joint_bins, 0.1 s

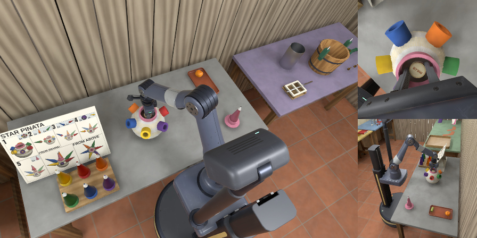R joints -19 39 81 0 59 -60, 516 159 166, 0 0 -100, 98 -19 0, 40. Torso joints 491. Base. Camera -103 433 1275, 41 -32 -86, -45 -89 12

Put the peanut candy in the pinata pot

128 128 128 128 128 128 128 128 128 128 128
